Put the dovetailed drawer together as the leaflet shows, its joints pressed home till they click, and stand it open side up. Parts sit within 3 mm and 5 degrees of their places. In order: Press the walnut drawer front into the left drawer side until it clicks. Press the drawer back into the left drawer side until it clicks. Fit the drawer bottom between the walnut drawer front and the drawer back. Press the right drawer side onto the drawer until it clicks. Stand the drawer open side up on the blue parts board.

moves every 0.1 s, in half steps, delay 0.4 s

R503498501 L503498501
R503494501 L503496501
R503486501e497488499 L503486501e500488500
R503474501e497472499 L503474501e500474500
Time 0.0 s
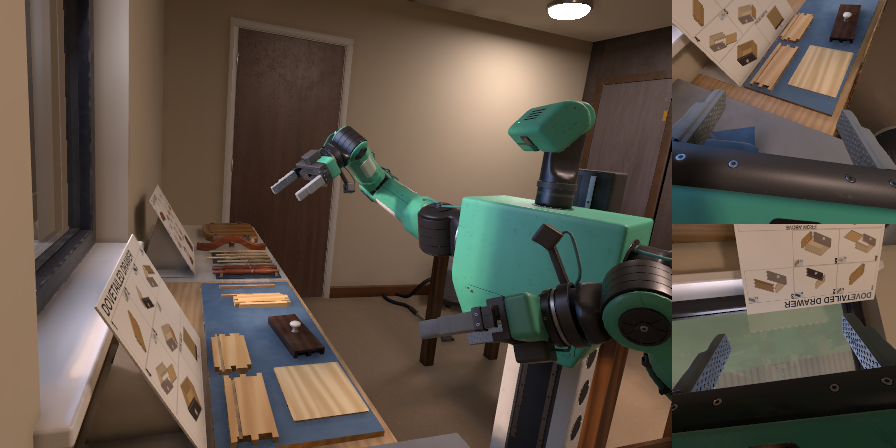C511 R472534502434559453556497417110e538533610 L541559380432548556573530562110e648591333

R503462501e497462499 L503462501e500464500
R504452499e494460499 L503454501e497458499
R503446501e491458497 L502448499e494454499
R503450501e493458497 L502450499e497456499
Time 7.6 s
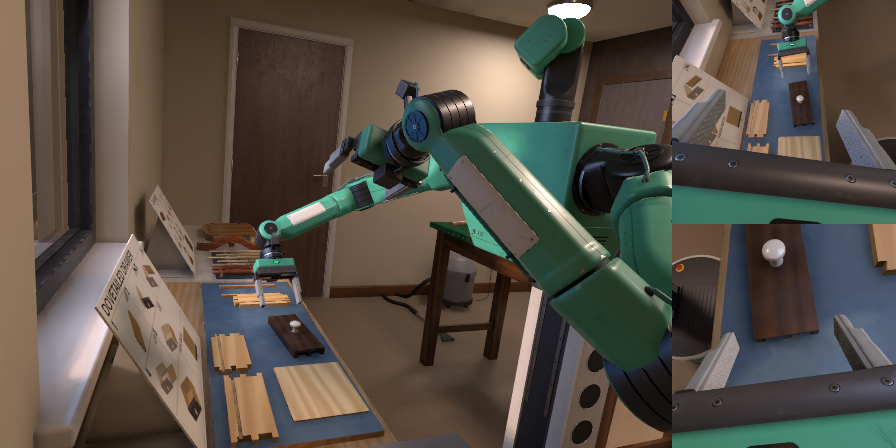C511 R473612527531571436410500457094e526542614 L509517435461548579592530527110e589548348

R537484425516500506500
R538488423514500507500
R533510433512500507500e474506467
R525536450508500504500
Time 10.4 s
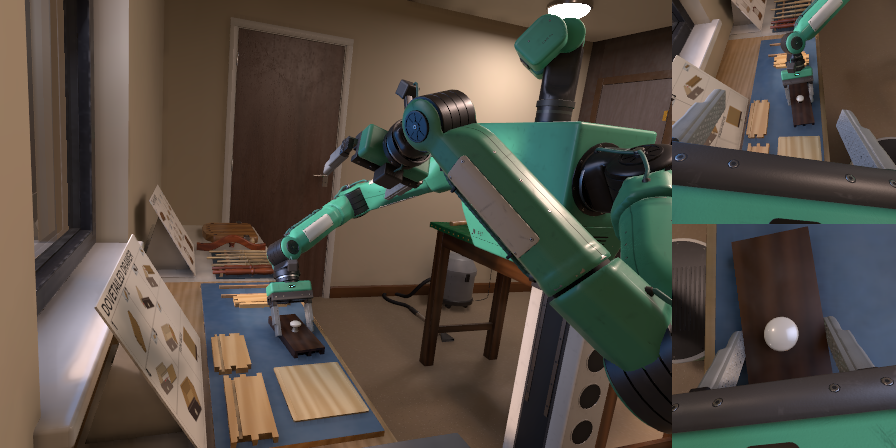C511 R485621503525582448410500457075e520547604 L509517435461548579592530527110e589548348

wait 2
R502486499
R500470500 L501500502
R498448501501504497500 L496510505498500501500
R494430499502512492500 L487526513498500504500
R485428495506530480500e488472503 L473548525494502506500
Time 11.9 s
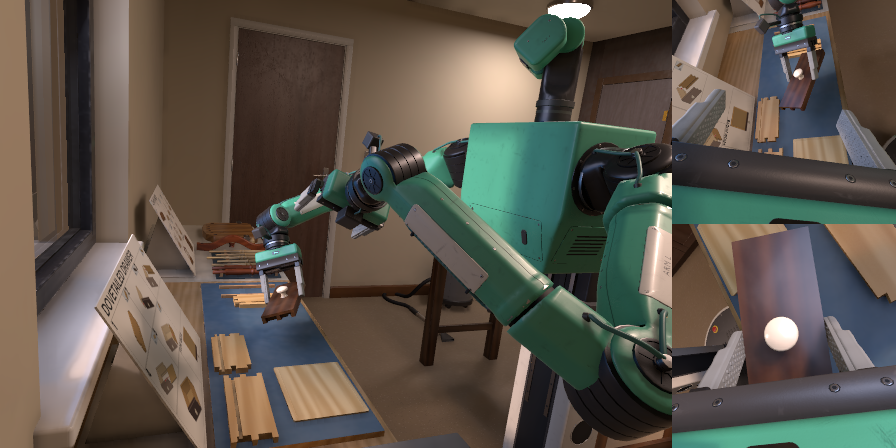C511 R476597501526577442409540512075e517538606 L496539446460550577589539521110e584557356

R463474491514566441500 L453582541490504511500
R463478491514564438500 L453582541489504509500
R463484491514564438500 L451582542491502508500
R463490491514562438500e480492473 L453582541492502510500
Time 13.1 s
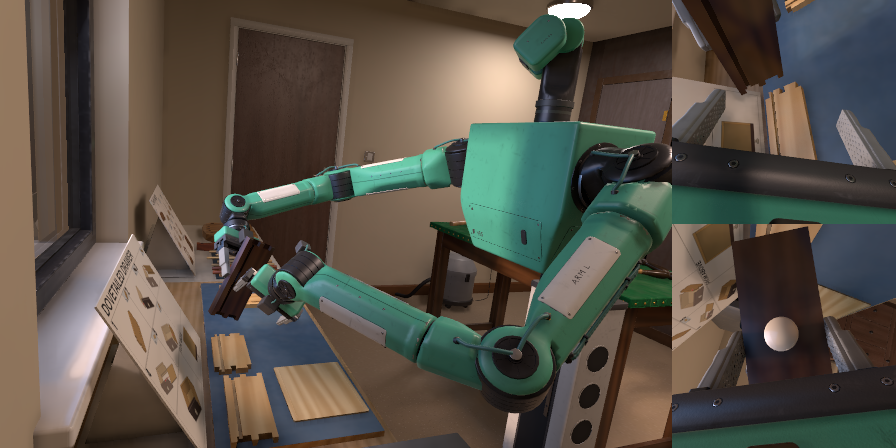C511 R449587495527561425577533555075e507533593 L463594474456557570581559503110e568573388

R502518499
R502508499
hold
R504496499500500500500
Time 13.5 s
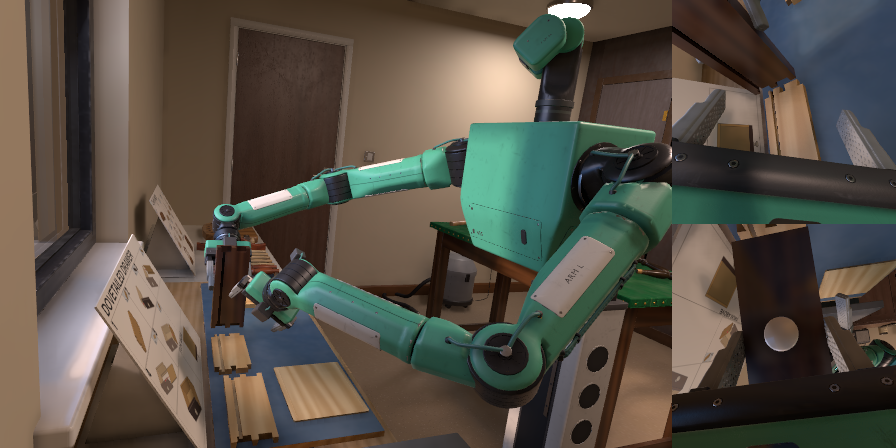C511 R444592494526557422595501532075e505535588 L461597475455557569580560502110e566573391

R504496499
hold
hold
L504496499
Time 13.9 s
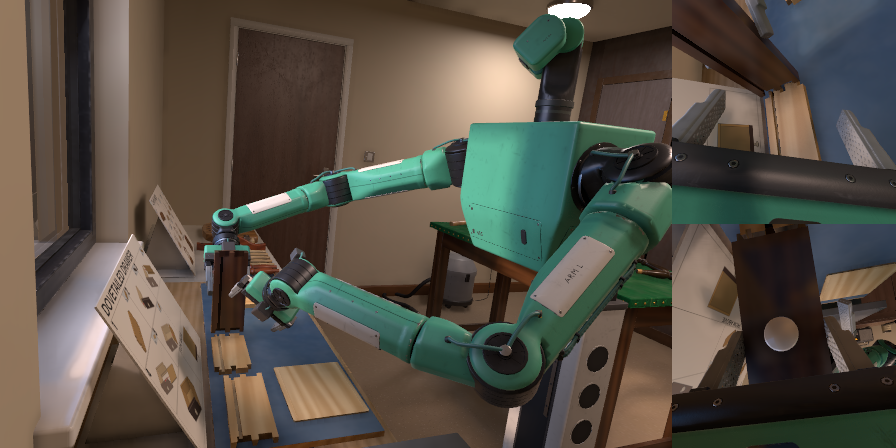C511 R444594494526557422595500532075e505536586 L461597475455557569580560502110e566573391

R503496498 L504494499
hold
hold
L503498498
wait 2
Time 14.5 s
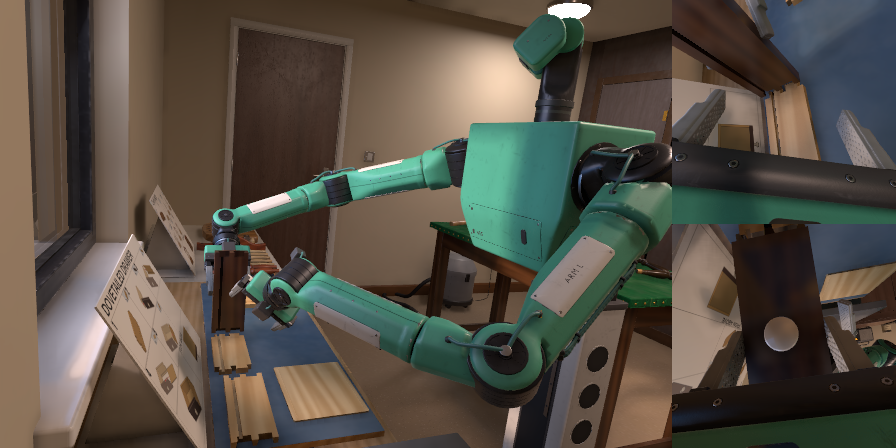C511 R444594494526557422595500532075e505536586 L461597475455557569580560502110e566573391

R502500499
R503504501
R503506501
R503508501502502499500
R503508498
R503506498
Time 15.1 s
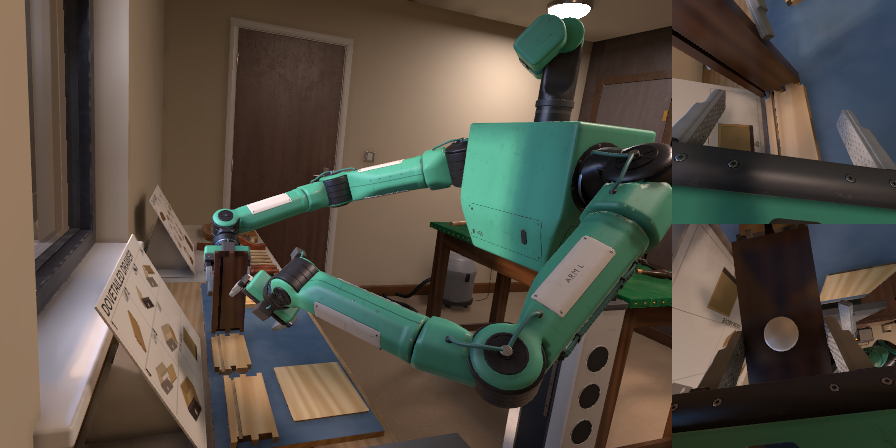C511 R444595494526557422595500532075e505537586 L461597475455557569580560502110e566573391

R503502501
R503500501
hold
hold
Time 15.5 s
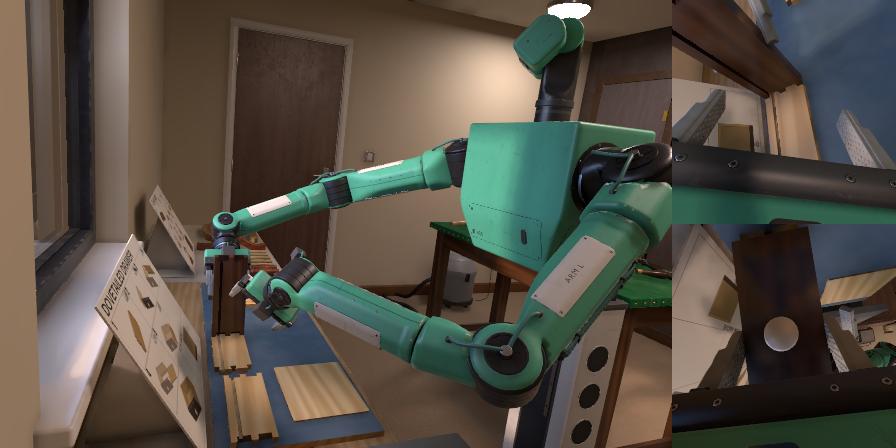C511 R444597494526558423595499531075e505538585 L461597475455557569580560502110e566573391

hold
R502500499
R503502501
R504508499
R504510499
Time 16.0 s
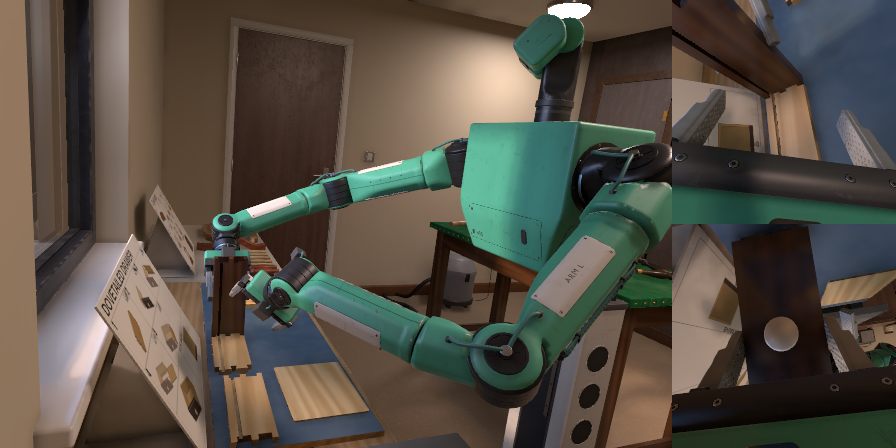C511 R444598494526558422595499531075e505538585 L461597475455557569580560502110e566573391

R503512498
R503518498
R503522498
R503524498
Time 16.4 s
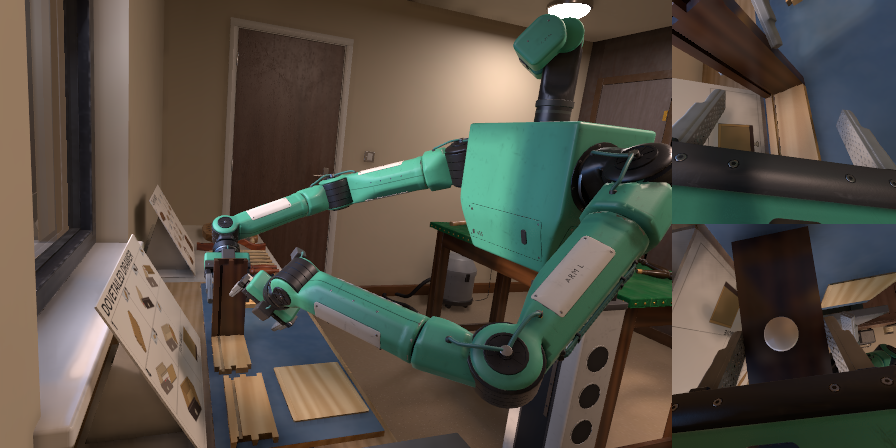C511 R444599495526557422595499531075e505539585 L461597475455557569580560502110e566573391

hold
hold
R505516497
R505508497
